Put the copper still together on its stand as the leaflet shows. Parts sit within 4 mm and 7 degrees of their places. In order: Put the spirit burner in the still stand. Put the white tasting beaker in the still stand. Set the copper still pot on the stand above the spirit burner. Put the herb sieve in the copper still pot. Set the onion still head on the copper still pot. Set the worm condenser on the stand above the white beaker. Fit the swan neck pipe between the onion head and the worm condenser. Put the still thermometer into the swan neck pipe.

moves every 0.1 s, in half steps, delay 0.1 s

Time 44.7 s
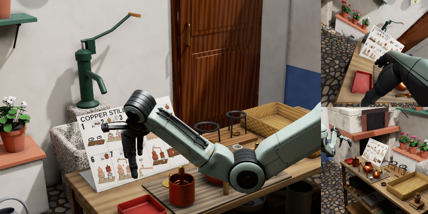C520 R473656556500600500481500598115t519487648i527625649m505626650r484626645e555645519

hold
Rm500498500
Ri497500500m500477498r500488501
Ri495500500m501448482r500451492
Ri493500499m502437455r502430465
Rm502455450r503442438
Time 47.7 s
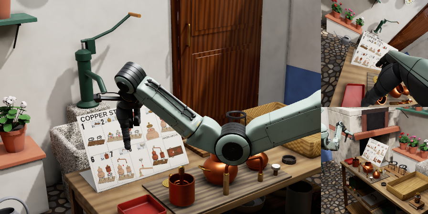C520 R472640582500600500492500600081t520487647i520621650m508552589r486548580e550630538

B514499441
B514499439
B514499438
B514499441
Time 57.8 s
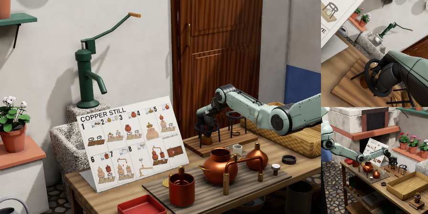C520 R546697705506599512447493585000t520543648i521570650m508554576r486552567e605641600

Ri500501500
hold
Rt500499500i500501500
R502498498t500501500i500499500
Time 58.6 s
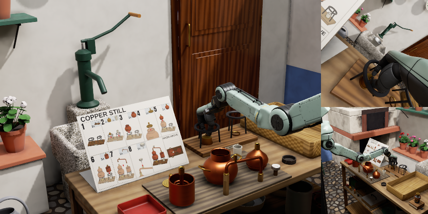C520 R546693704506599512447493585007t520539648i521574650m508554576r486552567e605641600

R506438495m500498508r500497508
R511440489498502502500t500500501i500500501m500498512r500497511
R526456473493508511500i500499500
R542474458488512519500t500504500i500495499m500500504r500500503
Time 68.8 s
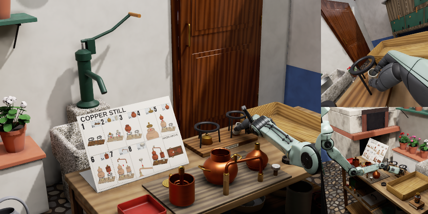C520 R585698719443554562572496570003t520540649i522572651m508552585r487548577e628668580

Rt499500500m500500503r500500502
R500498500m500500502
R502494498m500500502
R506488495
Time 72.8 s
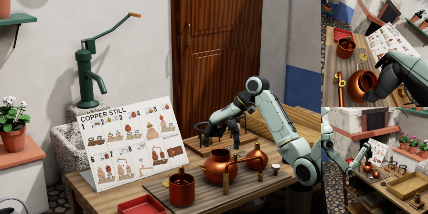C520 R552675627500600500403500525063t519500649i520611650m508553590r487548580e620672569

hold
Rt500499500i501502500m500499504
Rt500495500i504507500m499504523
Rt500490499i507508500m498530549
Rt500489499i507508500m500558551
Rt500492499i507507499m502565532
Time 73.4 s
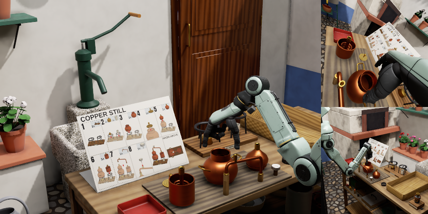C520 R552675627500600500403500525082t519493648i525619650m506569631r487548580e620672569

Rm502535510
Rm501519500
hold
Rt500501500i500499500m500499499
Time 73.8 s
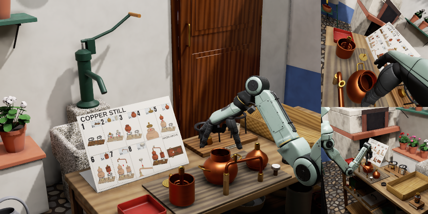C520 R552675627500600500403500525115t519487648i531625649m508622650r487548580e620672569

R500510500t500504501i500495501m500491500
R500522500t500507501i500492500m500489500
R500532500500502498500t500508501i500491500m500495500
R500536500t500507500i500496500m500495500
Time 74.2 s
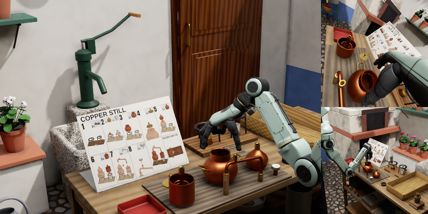C520 R552678627500600500403500526104t519493649i530617650m508614650r487548580e621673567

R500534498502500500500t500507500i500496500m500495500
R500526498t500509500i500493500m500495500
R502516500t500505500i500490500m500495500
Rt500505500i500495500m500495500
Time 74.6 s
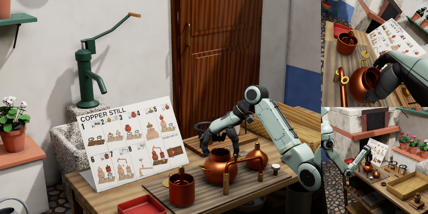C520 R552684627500600500403500526087t519503649i530609650m508608650r487548580e622675564

R500500500t500501500i501500500m501500500
Rt500506500i500498500m500498500r500500499
Rt500501500i500499500m500499500r500501500
Rt500503500i500495500m500495500
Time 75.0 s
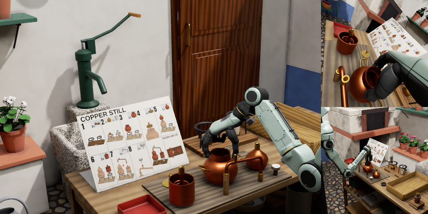C520 R552685627500600500403500526078t519508649i531605650m508605650r486548579e622675564

Rt500504500i500495500m500495500
Ri500495500m500495500
Rt500504500i500499500m500501500
Rt500504500i500498500m500498500
Rt501514499i499493500m500493499r500500497
Rt501523498i499488499m500488498
Rt502525497i499487499m500487498r500500496
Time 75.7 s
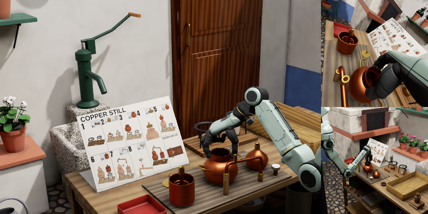C520 R552685627500600500403500526070t519512649i531600650m508601650r486549578e622675564

R500498500t502527497i499486499m500486498r500500497
R500490500i499486499r500500497
R500478500r500500497
R500460500r500501497
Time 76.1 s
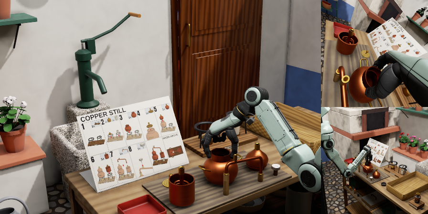C520 R552684627500600500403500526068t520512649i531599650m508600650r487549574e622675565

R500448500t501527496r500501497
R500452500
R500464500r500501497
R502482500
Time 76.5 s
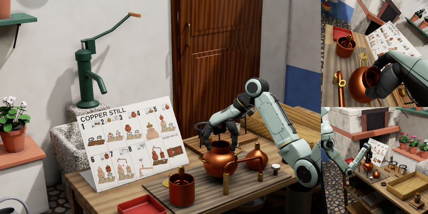C520 R552675627500600500403500526068t519512649i531599650m508600650r486550571e619672569

R502492500
Rr500501498
hold
R500496500
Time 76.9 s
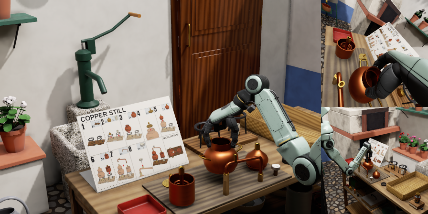C520 R552673627500600500403500526068t519512649i531599650m508600650r486551568e619672569

R499488506500506500500
R498478516500516500500
R498468540500528500500
R496460565500542500500
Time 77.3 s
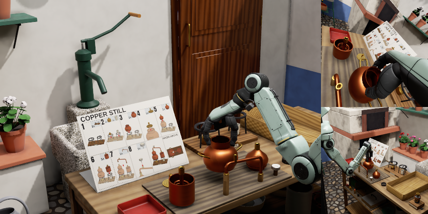C520 R552671630500600500406500534068t519512649i531599650m508600650r486552567e617670572

R494458585500550500500
R493460595502554500500
R493462599502558500500
R491464599502558500500
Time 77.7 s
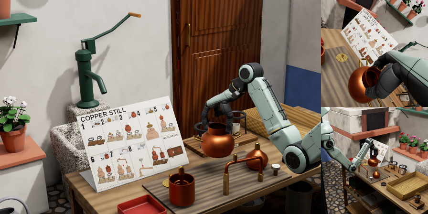C520 R550663649500600499426501567068t519513649i531599650m508600650r486552567e611661581

R492468601504558500500
R492470601504558500500
R492472601504558500500
R492476601504556500500
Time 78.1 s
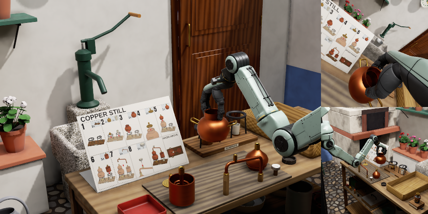C520 R548657671501600499462501592068t519513649i531599650m508600650r486552567e602649591

R492482589504550500500
R495486577504544500500
R497490569502538500500
R496496559502532500500
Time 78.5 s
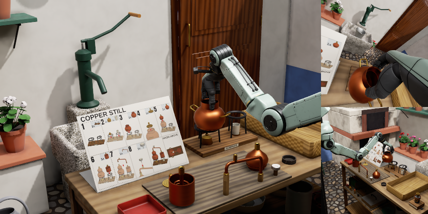C520 R547654690501600499497501600068t519513649i531599650m508600650r486552567e596634599

R497502549504528500500
R496506545504526500500
R496508541502524500500
R499514528502516500500
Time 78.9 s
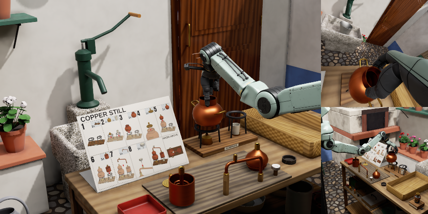C520 R546655701501600499518501598068t519513649i531599650m508600650r486552567e592620605

R500518516502508500500
R501510506
R500500502
hold
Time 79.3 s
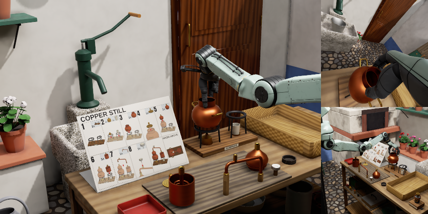C520 R546659705501600499524500597068t519513649i531599650m508600650r486552567e591617606

hold
hold
R502496498
R502494498t503527497m499486497
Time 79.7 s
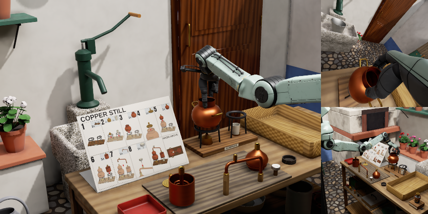C520 R546659705501600500524500597068t519513649i531599650m508600650r486552567e592617605

hold
hold
hold
R502502500
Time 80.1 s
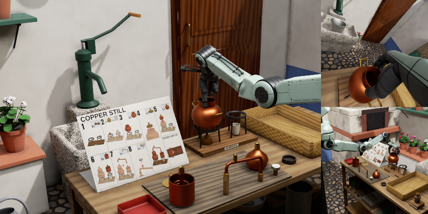C520 R546658705501600500524500597068t520512649i531599650m508600650r486552567e592617605

R502506500
R502512500
R502512498
R502512498t501527496
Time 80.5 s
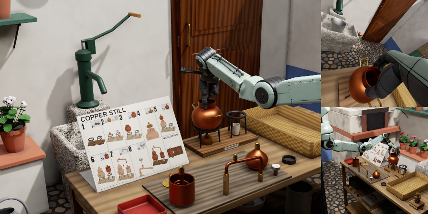C520 R546662705501600499524500597068t520512649i531599650m508600650r486552567e592619605

R502508500
hold
R500498500
hold
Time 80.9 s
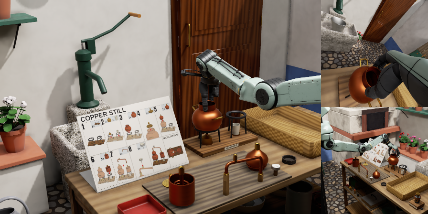C520 R546663705501600499524500597068t520512649i531599650m508600650r486552567e592619605

hold
R500500498t500520498i499490499m500490498
R502498500t500507500i500496500m500496500
R502498500t500499500i500501500m500501500
hold
Ri500501500m500501500
Rt501500500i500501500m500501500
Rt500498500i500503500m500503500
Rt500494500i500505500m500505500r500499504
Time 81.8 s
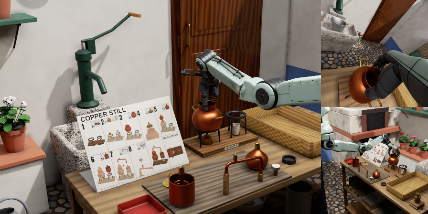C520 R546663705501600500524500597074t520509649i531602650m508603650r486552567e592619605

Rt499495500m500504500r500499506
Rt499498500i500502500m500502500r500499506
Rr500499506
R500498500t500498500i500502500m500502500r500499506
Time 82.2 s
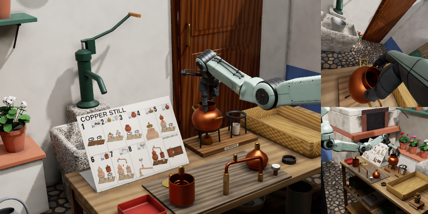C520 R546663705501600500524500597082t519505649i531606650m508606650r487550574e592619605

R500488500t500497500i500504500m500504500r500498505
R500472498m500503500
R497448492
R490434481500498500500t500501500i500498500m500498500
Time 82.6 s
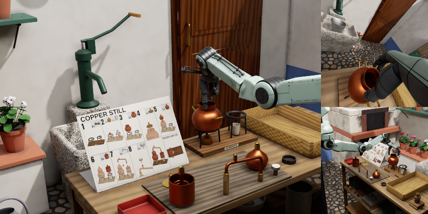C520 R546657704501600500524500597088t519503649i531610650m508609650r487548579e592618605

R478448454500492500500t500505500i500495500m500494500
R465476429500488500500t500508500i500492500m500491500
R456498414498484500500t500510500i500490500m500490500
R451514404498480500500t500510500i500489500m500490500
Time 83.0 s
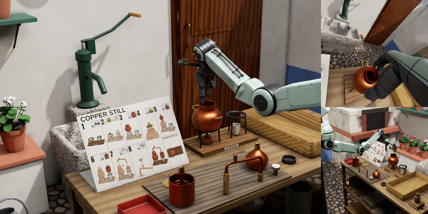C520 R539649691500600500516500599071t519510649i531601650m508600650r487548579e589626599

R448528396498476500500t500510500i500489500m500489500
R448538395500476500500t500509500i500489500m500489500
R448542395500476500500t500509500i500489500m500489500
R450548396498476498500t500509500i500489500m500493500
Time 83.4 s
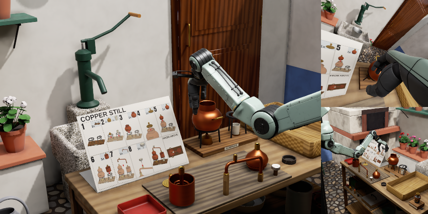C520 R528656668500600501498499600045t520522649i531587650m508586650r487548579e587641585

R450552400498476498500t500510500i500495500m500495500
R450554402498474500500t500501500
R450556402498474500500t500508498i499494499m500493498r500500498
R453560404498476500500t500502500i500498500m500498500r500500501
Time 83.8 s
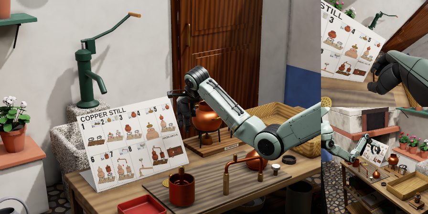C520 R517668647501600501479499598031t520530649i531580650m508580650r487548579e588653572

R455562408498476502500t500505499i500498499m500499499r500500501
R455566410498476502500t501510498i500496499m500496499r500501498
R460568419498478500500t499500500i500501500m500501500r500501500
R468566435500480500500t499497501m500502501r500500501
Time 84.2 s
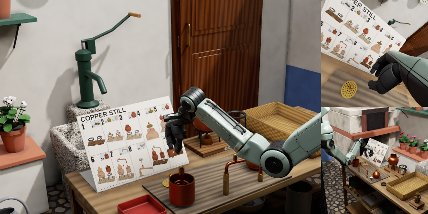C520 R507682627500600500462500593020t520538647i531576649m508577649r487549578e590661561

R477556452500486500500
R487542473
R495524490498498502500t500499500
R500510498
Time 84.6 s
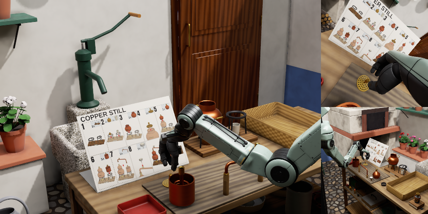C520 R504692620500600500456500590028t519533649i531579650m508580650r487548580e592664557

hold
hold
hold
R500512500
R500524500
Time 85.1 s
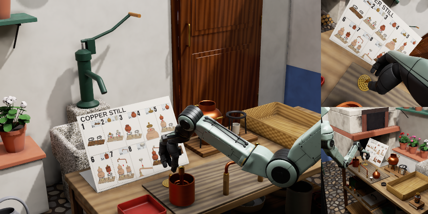C520 R504692620500600500456500590028t519533649i531579650m508580650r487548580e593664557

R500532500500502500500
R500534502t500502500i500499500m500499500
R500530500t500505500i500496500m500495500
R502524500
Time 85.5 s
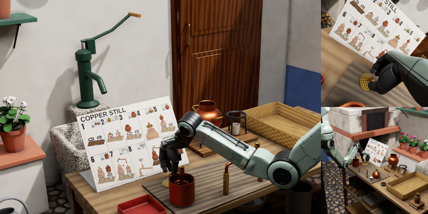C520 R504700620500600500457500590026t519534649i531579650m508579650r487548580e594665556

R502514500t500504500i500496500m500495500
Ri500499500m500499500r500500499
R500500500t501506499i500498500m500498499r500500497
Rt500501500m500498500r500500501
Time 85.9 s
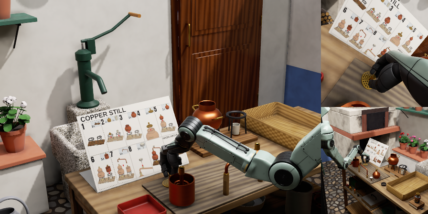C520 R504702620500600500457500590017t519538649i531574650m508574650r487548579e595666556

Rt500503500i500496500m500496500r500500501
Rt500502500i500496500
Rt500503500i500496500m500496500
Rt500503500i500496500m500496500
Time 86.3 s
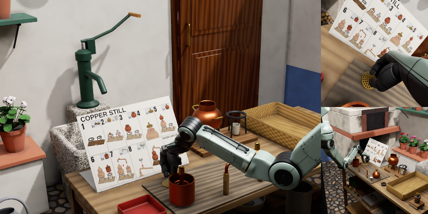C520 R504702620500600500457500590009t520542648i531570650m508570650r487548580e595666555

Rt500503500i500496500m500496500
Rt500498500i500495500m500501500
Rt500501500i500499500m500499500
Rt500506498i499499499m500497499r500500499
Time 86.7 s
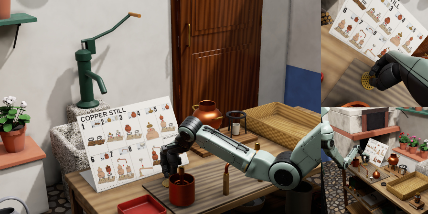C520 R504702620500600500457500590007t520542649i531566650m508568650r487548580e595666556

Rt501509498i499499499r500500496
Rm500497498
R500490500t500507498i499497499m500496498r500500496
R500478500r500500497
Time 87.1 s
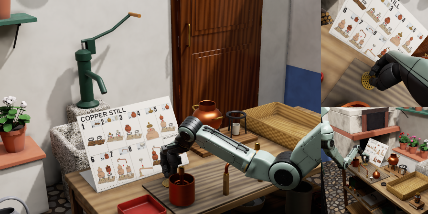C520 R504702620500600500457500590005t520544648i531567650m508568650r487548576e595666556

R500460500r500500497
R500452500r500501497
R500458500
R500470500t500507498i500496499r500501497
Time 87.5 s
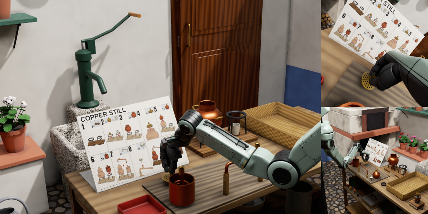C520 R504694620499600500457500590005t520544648i530567650m508568650r487549572e593664557

R500484500t500508498m500495498r500501497
Rt500509497r500501497
Rr500501498
Rm499494497r500501499
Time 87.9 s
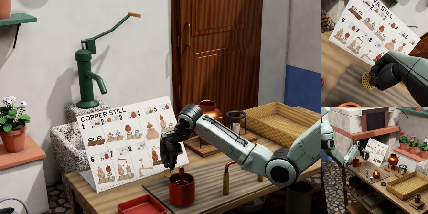C520 R504691620500600500457500590004t520544648i531567650m509568650r487551568e592664557

R502498500i499496498
R502486504
R505472512
R515450531502498500500
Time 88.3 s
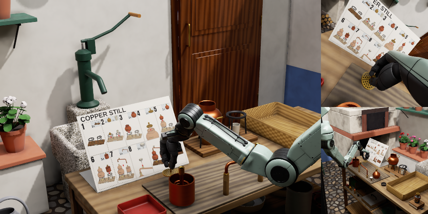C520 R504689621500600500457500590004t520545648i531566649m508568649r487551568e592663558

R527434552
R537424573500496500500
R546424586
R549424594500498500500
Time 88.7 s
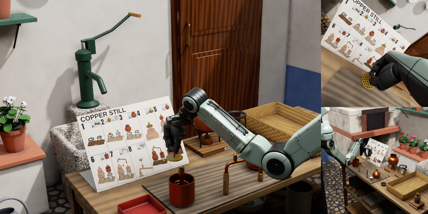C520 R510675634500600501455499589004t520545648i531566649m508567649r487551568e591658568

R549428596500496500500
R550432598
R552436600502498500500
R554440601502496500500
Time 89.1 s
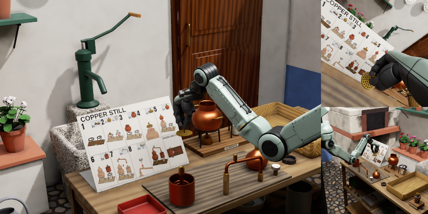C520 R521659655500600501453499588003t520545648i531566649m508567649r487551568e592649583

R554442603
R554446605500498502500
R554452605502498502500
R556460607502496502500
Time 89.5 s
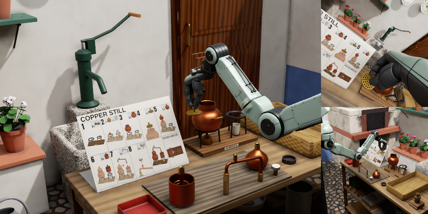C520 R533647678499600501450499587003t520545648i531566649m508567649r487551568e596636598

R556472607
R552496598502498502500
R542518578502498502500
R522530546
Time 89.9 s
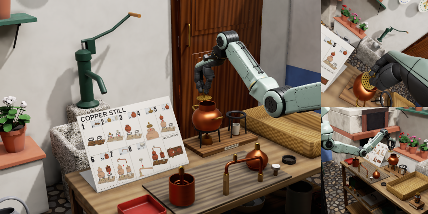C520 R546645702499600501448499585003t520545648i531566649m508567649r487551568e603624610

R508528519
R500520502
R498508498
hold
